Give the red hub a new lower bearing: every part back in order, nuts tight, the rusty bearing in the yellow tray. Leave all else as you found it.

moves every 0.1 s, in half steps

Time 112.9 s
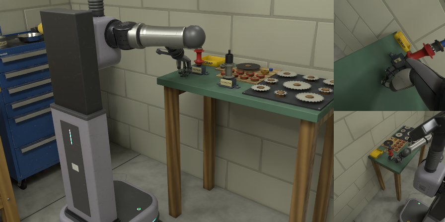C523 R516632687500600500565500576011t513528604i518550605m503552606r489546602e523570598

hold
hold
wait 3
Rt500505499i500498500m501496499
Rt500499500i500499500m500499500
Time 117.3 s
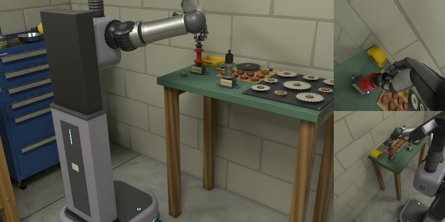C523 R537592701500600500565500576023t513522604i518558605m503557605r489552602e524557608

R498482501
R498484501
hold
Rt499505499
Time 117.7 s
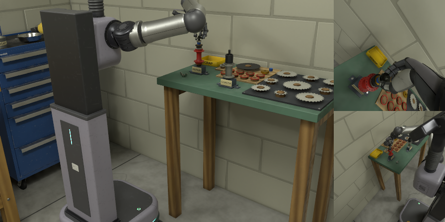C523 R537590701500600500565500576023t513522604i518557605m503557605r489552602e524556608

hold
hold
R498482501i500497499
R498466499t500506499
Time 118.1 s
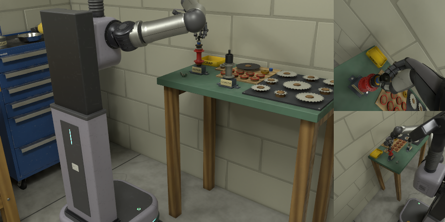C523 R537588701500600500565500576023t512522604i518557605m503557605r489552602e524556608

R498454499t501506499
R500454494
R506466460
R513478420
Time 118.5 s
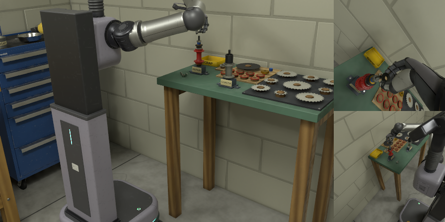C523 R537582700500600500565500576022t513522604i518557605m503557605r489552602e523554607

R520488389
R522494375
R522506375
R522524383
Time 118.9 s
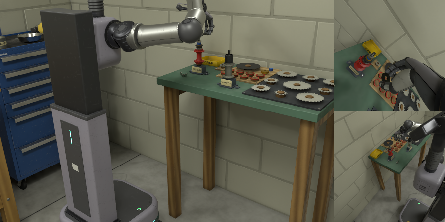C523 R542581677500600501565499576022t513522604i518557605m503557605r489552602e519562591

R519554401t500507499
R516582425498500499500
R512606451
R509620471
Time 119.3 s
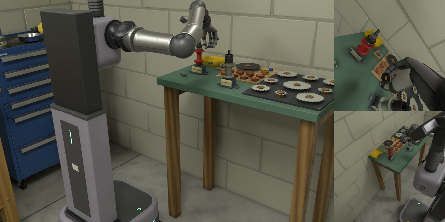C523 R545595665500600500565500576022t513522605i518557605m503557605r489552602e511574579

R505626483
R504626487
R503626488
R505624489
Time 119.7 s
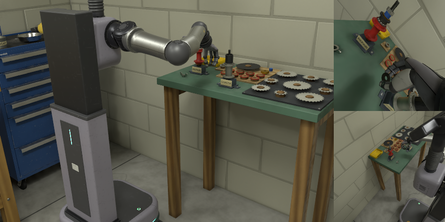C523 R546614663500600500565500576022t513522605i518557605m503557605r489552602e507579574

R502606492
R502584494
R499558498
R498538499
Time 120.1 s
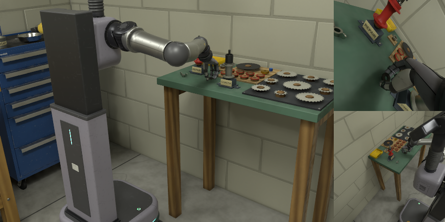C523 R546630661500600500565500576022t513522605i518557605m503557605r489552602e506579573

R498520499
hold
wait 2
R499498502t500505499
Rt500502500i500499500m500499500
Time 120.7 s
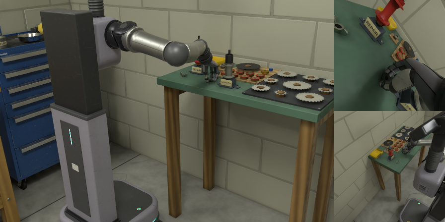C523 R546633661500600500565500576022t513522605i518557605m503557605r489552602e506579573

Rt500499500i500501500m500501500r500501500
Rt500498500i500502500m500502500r500503500
R499494502t500497500i500504500m500504500r500504500
R499484502t500496500i500505500m500505500r500505500
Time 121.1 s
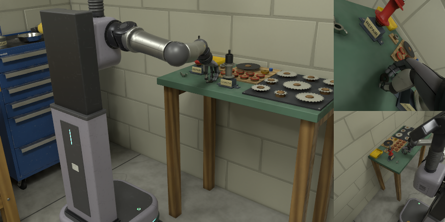C523 R546632661500600500565500576028t513520605i518560605m503560605r489555602e506579573

R505466504t500492500i500506500m500507500r500512500
R509450505m500505500
R509454505i500503500
R505468504t500498500r500503500
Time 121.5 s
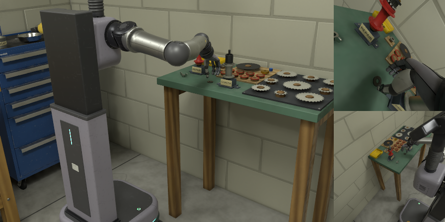C523 R548626662500600500565500576040t513513605i518565605m503566605r489566602e506579574

hold
hold
hold
hold
R501478519t500503500m500499500r500495500
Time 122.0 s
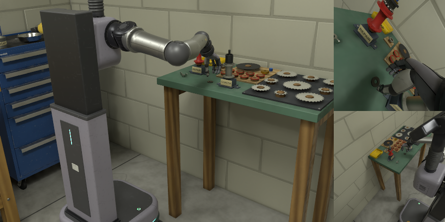C523 R548624662500600500565500576041t512512605i518565605m503566605r489566602e506579574

R499458537t501515497i499493499m500496499
R499444552t500504500i500497501m500496500r500497500
R500440556t501513497i500493499m500496499r500499500
R500438556t502526491i500485496m500491498
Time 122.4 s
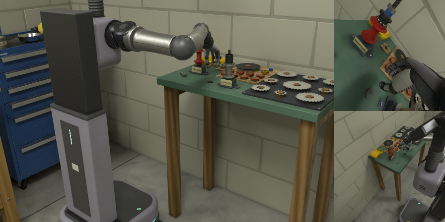C523 R548616670500600500565500576025t513523603i518559605m503561605r489562602e511575579

R500438556t500497501i500499500m500499500
R500438556i500504501
R500438556
R499438558i500504501
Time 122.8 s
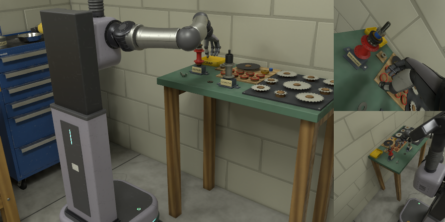C523 R549605679500600500565500576028t513520605i518560605m503561605r489562602e517569587

R497440560
R493446560
R485452564e521464556
R476464566e519472556
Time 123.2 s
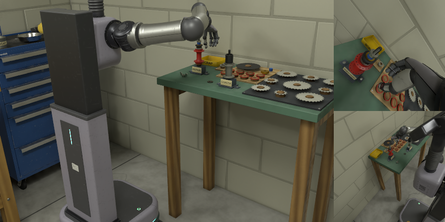C523 R548596689500600500565500576031t513518605i518561606m503561605r489562602e521561596

R467474561e515472555
R452486534e507484527
R438492507
R427496501
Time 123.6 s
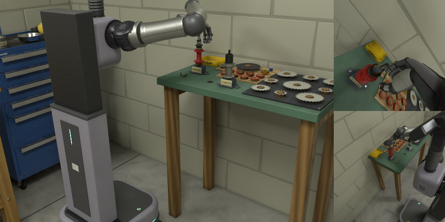C523 R540594695500600500565500576031t513518605i518561606m503561605r489562602e523558602

R425498515
R428500539
R427500558i503494499
R441498574i506490499
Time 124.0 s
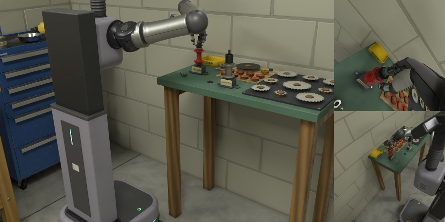C523 R534595698501600500569500573038t513518605i514574605m499562605r489562602e524555606

R466496580i507483499
R507494567i502484499
R557496532i500498500m503495499r502495500
R586500484i500502501m501499500r501498500e503524482
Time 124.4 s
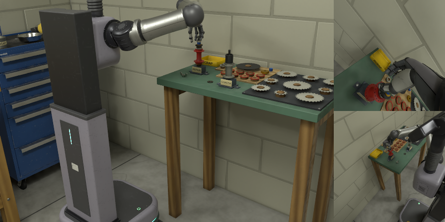C523 R534594709500600499565500576029t513518605i518557605m504561605r489562602e524552615

R576502454i500504501e500528458
R525500430
R485500416
R456500437
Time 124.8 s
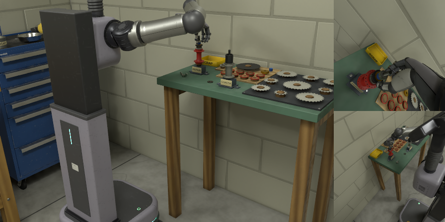C523 R539594697500600500566500575031t516517605i518560606m504561605r490561602e524557605

R436500483t493501499
R426498530t498500499
R425498555i501491499
R445496567i503484499
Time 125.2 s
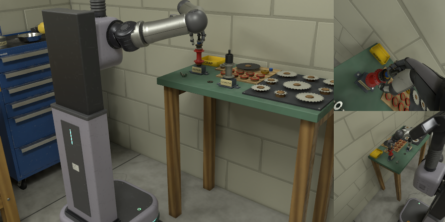C523 R532595700500600500567500574038t512518604i518565606m501570607r488563602e524555606

R474492567i501486498m502492498
R520494552i500498500m501491498r503495499
R565498526i500502500m500497499r502494499e505510518
R584500490m501500500r500499500
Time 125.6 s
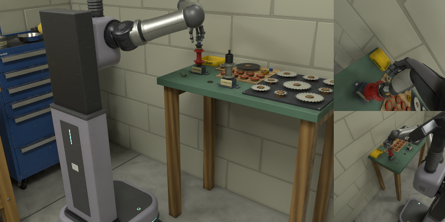C523 R533594708500600500565500576029t512518604i518559605m503560605r489561602e524553614

R570500460i500502500m500501500
R522498432
R484498414t491502500
R458500438
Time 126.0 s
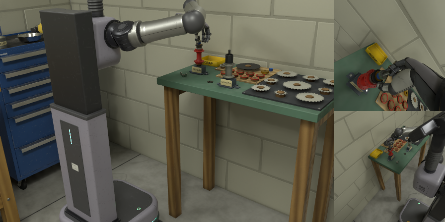C523 R539594697500600500566500575032t515517604i518561605m503561605r489561602e523557605

R436500485t494502500
R426498532t499501500
R425498555i501492499
R445496565t501500500i504484499
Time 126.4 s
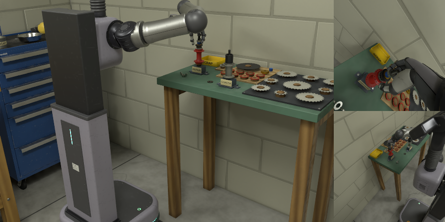C523 R533595698500600500567500574039t512518604i516570606m500568606r489561602e524555606

R476490566i501486499m503492499e507480561
R520490552i500497500m502491498e506496542
R563494527i500502501m501498500r503494499
R582502491r501499500
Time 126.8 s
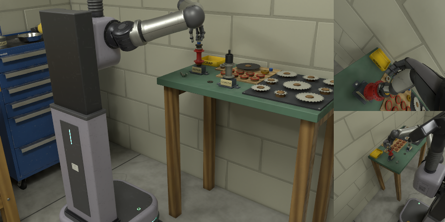C523 R533594708500600500565500576029t513518604i518559605m504560605r489561602e524553614

R570502460
R522498432
R484498414
R458500438
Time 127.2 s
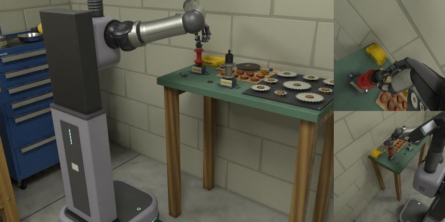C523 R539594699500600500566500575031t518517605i518561606m504561605r490561602e523556605

R436500483t493501500
R426498532t498500500
R425498555i501492499
R445498565i503484499e510480564
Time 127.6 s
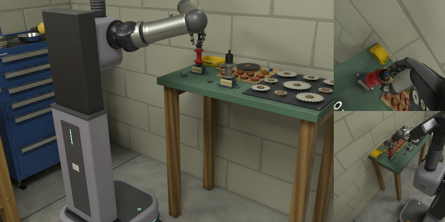C523 R533595698500600500567500574040t512518604i516572606m501569607r490561602e524555606

R474494567i502484498m502492498
R518492551i501497500m501491498r502495499
R565498528i500502500m500498499r502494499
R584500491r500499500
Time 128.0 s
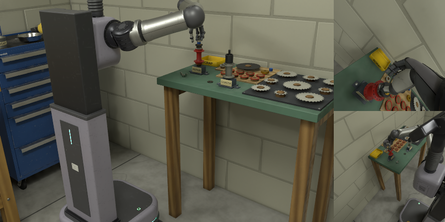C523 R535594708500600500565500576030t512517604i518560605m503560605r489561602e524553614

R570500460m500501500
R522498432
R484498414
R456500437t486502500
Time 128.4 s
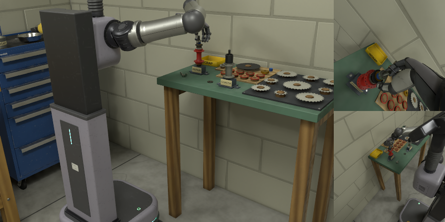C523 R539594697500600500566500575032t515517605i518561605m503561605r489561602e523556605

R436498483
R426498530t499501500i500499500
R425498555i501492500e509478553
R445498567t501500500i504484500
